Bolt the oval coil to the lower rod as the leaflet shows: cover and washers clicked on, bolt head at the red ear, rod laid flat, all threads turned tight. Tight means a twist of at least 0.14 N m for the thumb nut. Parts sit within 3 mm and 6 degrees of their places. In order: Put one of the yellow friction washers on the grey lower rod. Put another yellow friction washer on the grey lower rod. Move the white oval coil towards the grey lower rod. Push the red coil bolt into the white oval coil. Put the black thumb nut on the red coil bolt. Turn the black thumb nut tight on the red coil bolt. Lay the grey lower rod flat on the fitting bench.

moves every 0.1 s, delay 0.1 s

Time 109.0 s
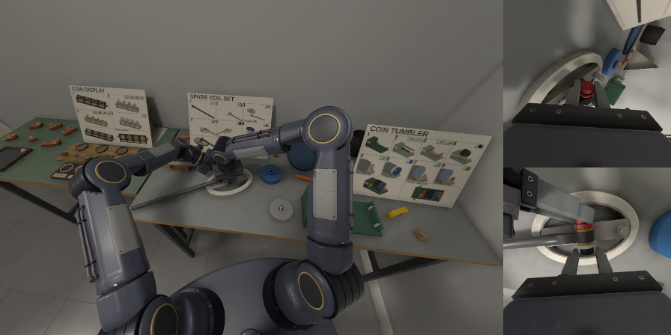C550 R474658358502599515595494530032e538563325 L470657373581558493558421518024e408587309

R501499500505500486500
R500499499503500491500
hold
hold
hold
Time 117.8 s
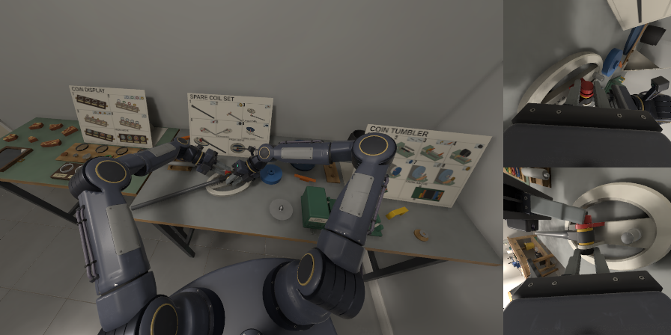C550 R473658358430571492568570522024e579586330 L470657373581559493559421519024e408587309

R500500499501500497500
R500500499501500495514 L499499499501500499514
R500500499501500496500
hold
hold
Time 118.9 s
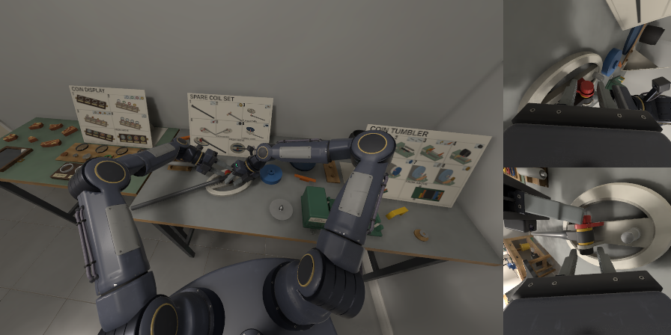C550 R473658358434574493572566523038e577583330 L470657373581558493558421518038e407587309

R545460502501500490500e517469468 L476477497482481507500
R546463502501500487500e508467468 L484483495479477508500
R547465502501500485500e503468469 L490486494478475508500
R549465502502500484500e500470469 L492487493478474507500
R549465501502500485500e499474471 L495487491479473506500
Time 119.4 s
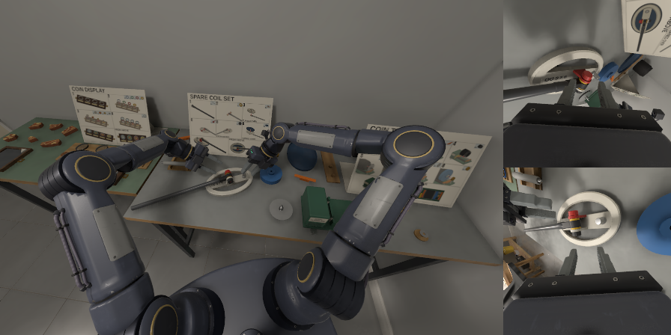C550 R495640360448585495582552523038e583568314 L460648372574567500553441561042e409574302

R545467501501500487500e499480474 L495488490480472506500
R528479500500500492500 L495489489480472505500
R511492500 L495492488480471505500
L494496486481470504500
R500499499 L494501484483470503500
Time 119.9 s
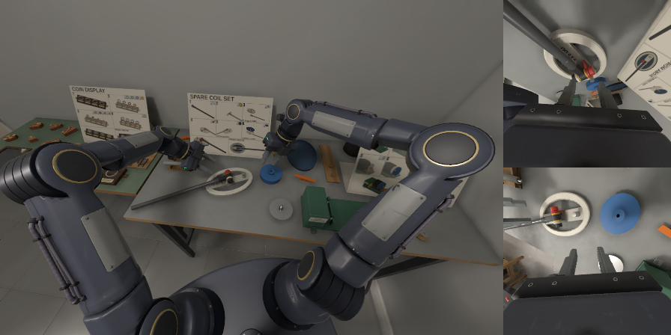C549 R513627361464593496590536524038e583559303 L457643367564576509515476596042e415560293

L498509485485471502500
L503515489488475502500
L506517495492485502500
L507513499
L505508500500499500500
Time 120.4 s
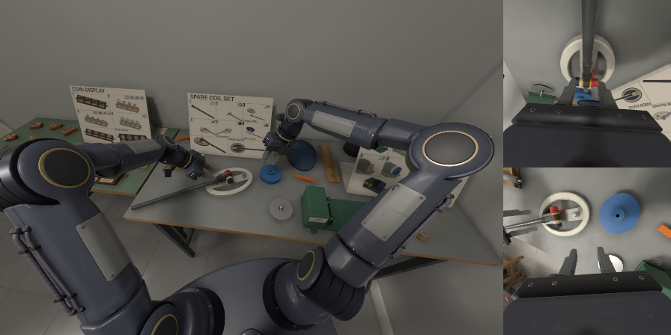C549 R513627361464593496590536524038e583559303 L457648362555582517470499596042e421554288

hold
L500499499
hold
hold
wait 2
L506508501500499500500
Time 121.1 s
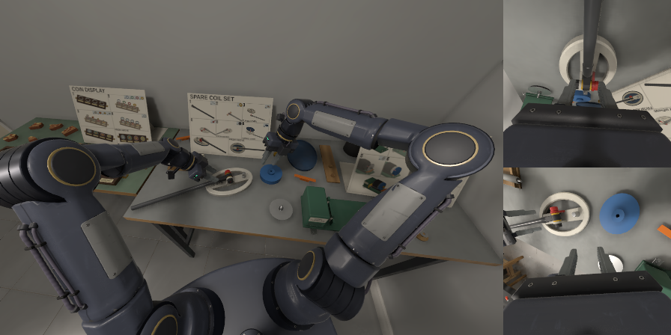C549 R513627360464593496590536524038e583559303 L459650362555582518470500595042e421555289

L512517503499498500500
L513519504
L510515503
L508510502
L506507501
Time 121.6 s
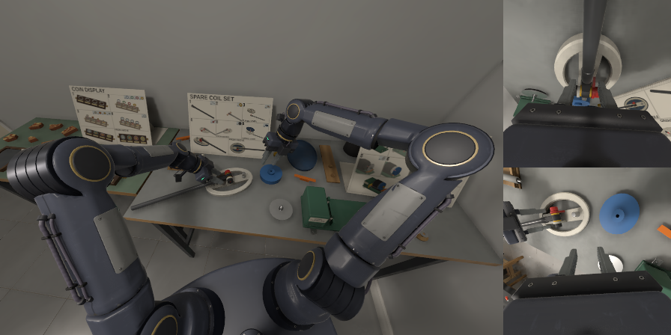C550 R513627360464593496590536524038e583559303 L463657363554582518468501595042e423558294

hold
L500501499
hold
L499499499500500500460
L500499499500500500460
L500499499500500500460
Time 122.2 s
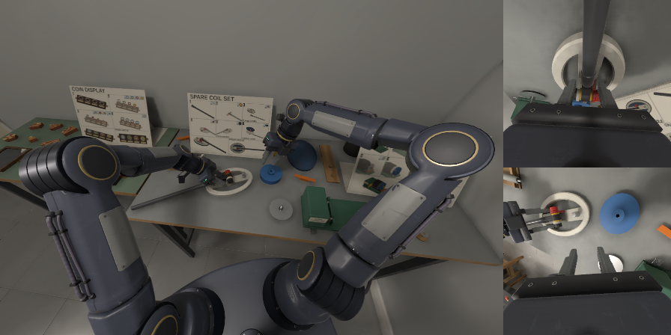C550 R513627360464593496590536524038e583559303 L465659364554582518468501595042e424559295

hold
L499499499500500500462
hold
hold
hold
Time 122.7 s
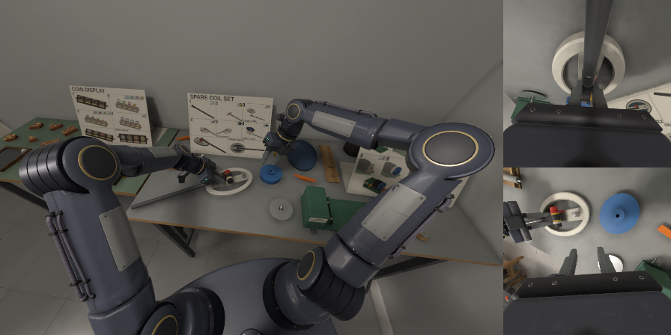C550 R513627360464593496590536524038e583559303 L465659364554582518468501595017e424559295

hold
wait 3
L499476501505506504500
L499454503510513509500
L499449504515520515500
L498459504517525518500
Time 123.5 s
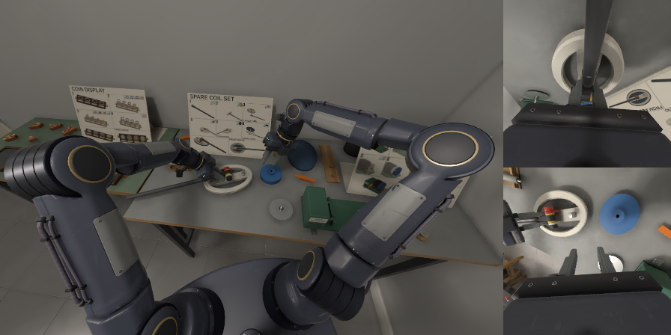C550 R513627360464593496590536524038e583559303 L465650365551584519477492597017e426555290

L497465506517528520500
L496468507516528521500
L497470506514528521500
L497470506512529521500
L497470506511530522500
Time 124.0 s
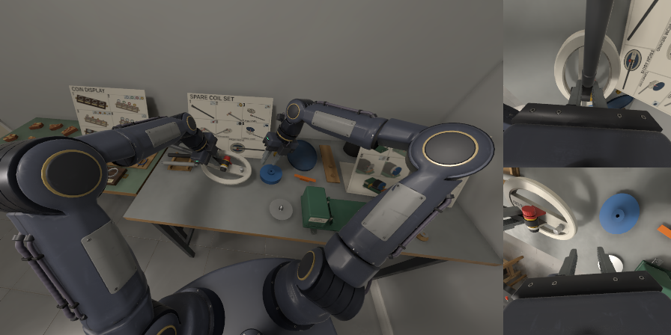C550 R513627360464593496590536524038e583559303 L463632368528593524533467588017e432548282

L497471506510530522500
L497469507508530522500
L497467508506530523500
L497464508504530523500
L497462508503528522500
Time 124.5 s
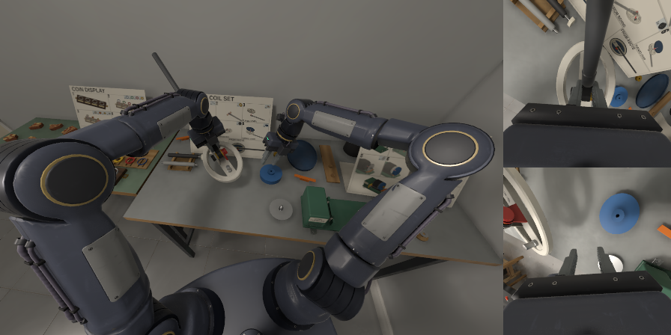C550 R513627360464593496590536524038e583559303 L461617372504595530586482548017e438546281

L497475505502516513500
L499489501501506505500
hold
L499498499
hold
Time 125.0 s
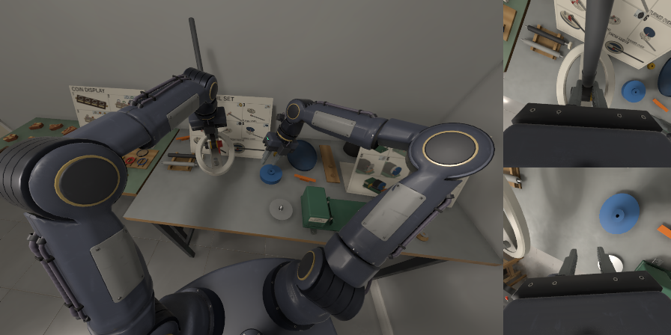C550 R513627360464593496590536524038e583559303 L461607375492594533597501523017e441547281

B499495492
B497486477
B495476460
B493469447
B491464437
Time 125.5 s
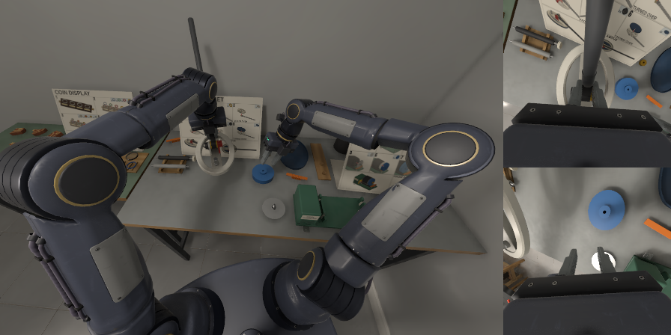C550 R513627360465593496590535524038e584559303 L461607375492594533597500523017e442547281

B490461433
B489461433
L501498498501500500500 B491466441
L498498498 B493473453
B496482469
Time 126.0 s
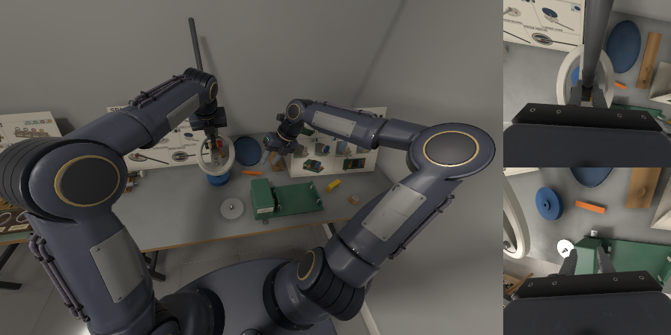C550 R512627360464593496590536524038e582559303 L460607375492594533597501523017e440546281

B498492486
hold
hold
hold
hold
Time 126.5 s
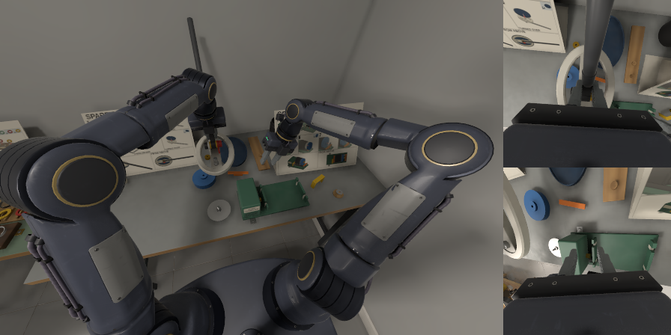C550 R512627360464593496590536524038e583559303 L460607375492594533597500523017e441546281

hold
hold
hold
L499509516503500500500
L500520534505500501500
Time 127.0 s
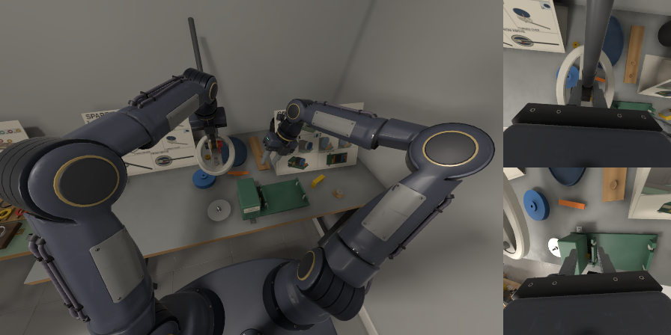C549 R513627360464593496590536524038e583559303 L461607376492594534597500523017e441546281

L499523538505500501500
L500518532505500501500
L499512523505500501500
L500507515
L499502507
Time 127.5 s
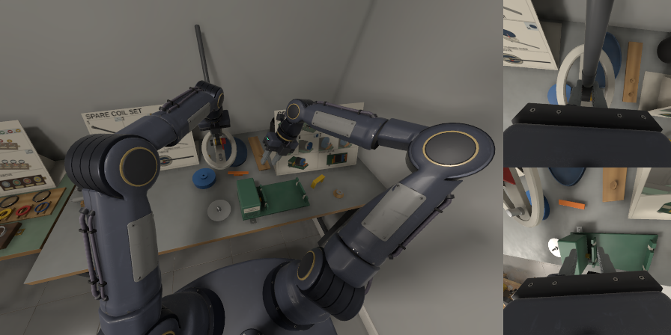C550 R513627360464593496590536524038e583559303 L461618393490591540597500523017e445555293

hold
L499497499501500500500
hold
hold
hold
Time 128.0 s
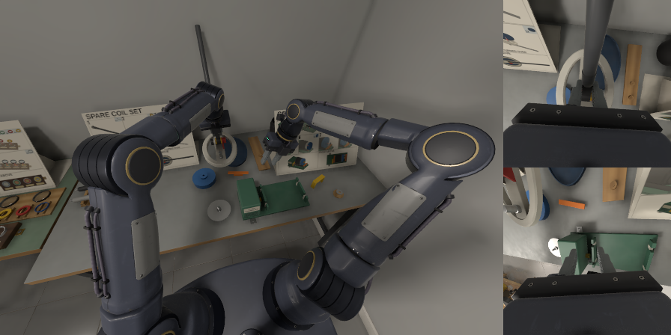C550 R513627360464593496590536524038e583559303 L461618394490591541597500523017e445556295

hold
L501500497
L510509493503500501500
L519518491506499501500
L522523501508499502500
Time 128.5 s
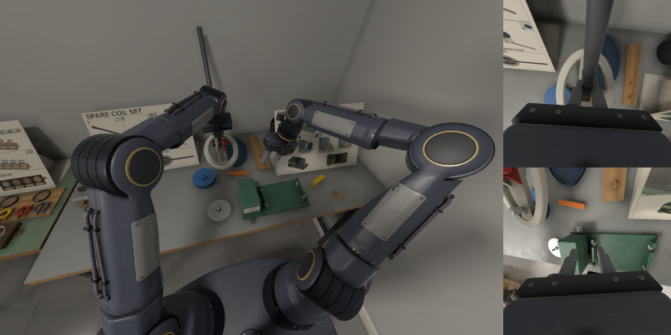C550 R513627360464593496590536524038e583559303 L463622393489589544597500523017e446555294

L517523515509500502500
L510522527510500503500
L505517534511500503500
L502513535510500502500
L499513536510499502500
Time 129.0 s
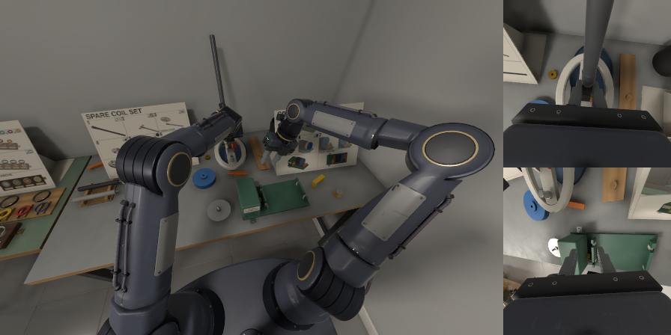C550 R513627360464593496590536524038e583559303 L470633405485580558597500524017e456560298

L499514536510499502500
L500514533509500502500
L500514524506500501500
L499513515504500501500
L499510506
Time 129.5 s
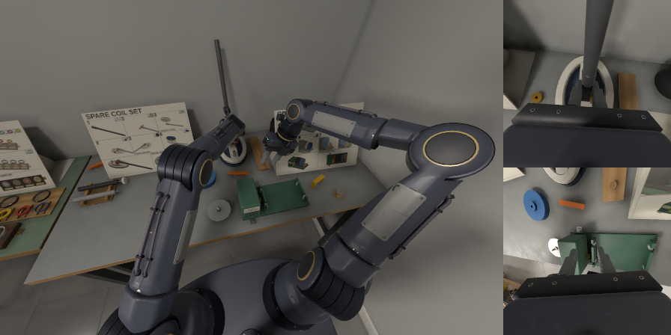C550 R513627360464593496590536524038e583559303 L470642421483572568597500525017e462575308

L499507500
L499505498
L499504499
L499503499
L499503499
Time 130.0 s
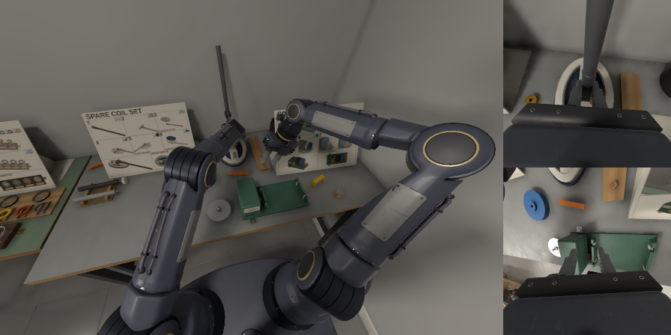C550 R513627360464593496590536524038e583559303 L470647423483571568597500525017e463578310

L499504498
L499505498
L500506498
L500507498
L500507498
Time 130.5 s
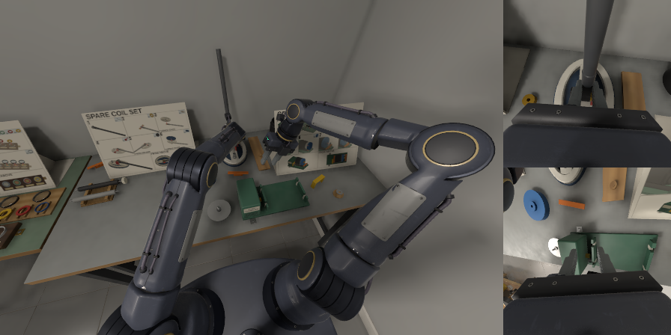C550 R513627360464593496590536524038e583559303 L470649423482570569597500525017e464579311

L499509499
L499511499
L499512498
L499512498
hold
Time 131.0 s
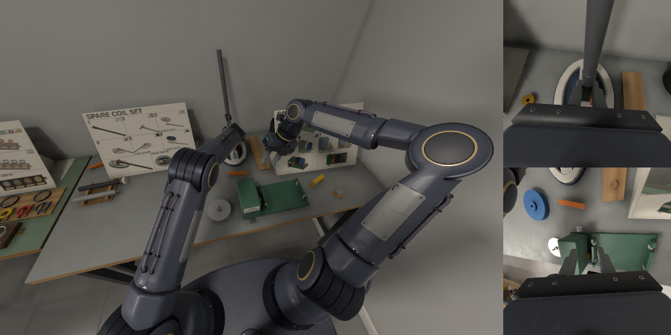C549 R513627361464593496590536524038e583559304 L470650423482570570597500525017e465580312

hold
L496484494498498496500
L493456489497496492500
L487435481497494487500
L483434471496491483500
L476442463495489480500
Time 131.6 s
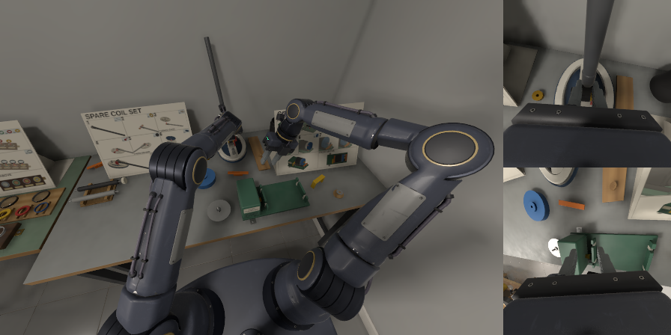C550 R513627360464593496590536524038e583559303 L468635418486574566595491530017e458570306

L472448458494487478500
L468461453492486477500
L466470449491485476500
L464480446490484476500
L464486445490484477500
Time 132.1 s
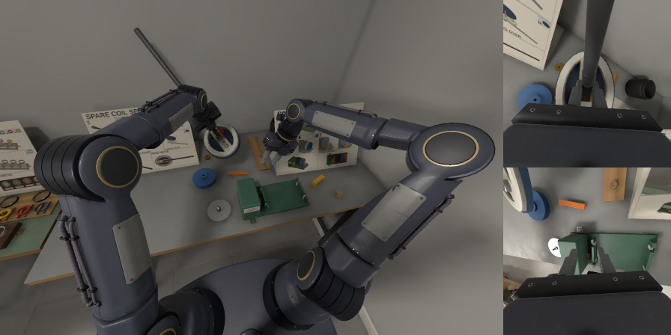C550 R513627360464593496590536524038e583559303 L453613397504584554575462554017e437551288

L465493447489485479500
L465498447487484479500
L465503446486483479500
L465507446485483479500
L466514447485484480500
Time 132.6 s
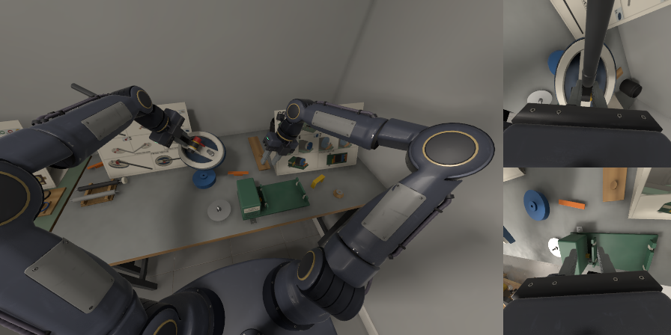C550 R513627360464593496590536524038e583559303 L435610369524588540537454581017e420544268

L466523448484484481500
L469533452483484483500
L472542457483485484500
L475552461483485485500
L479556466484487486500
